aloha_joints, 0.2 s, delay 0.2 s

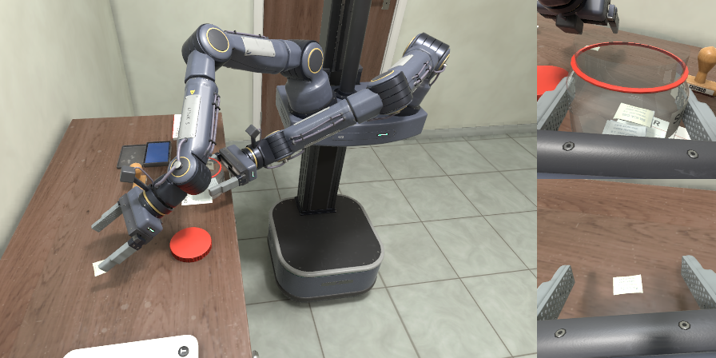R joints 51 57 31 63 -122 52 -75, 566 -709 62, 26 -82 -52, -95 -30 0, 102. L joints -41 103 39 57 -14 -36 136, 383 -505 63, 41 -91 -9, -91 -42 0, 95. Torso joints 523. Camera 1092 -479 630, -76 15 -63, 16 99 3
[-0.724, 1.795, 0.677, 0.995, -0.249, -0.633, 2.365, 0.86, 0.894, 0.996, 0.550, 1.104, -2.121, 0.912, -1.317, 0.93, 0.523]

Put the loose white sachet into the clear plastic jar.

[-0.724, 1.795, 0.677, 0.994, -0.250, -0.632, 2.365, 0.78, 0.889, 1.044, 0.534, 1.047, -2.130, 0.887, -1.320, 0.57, 0.523]
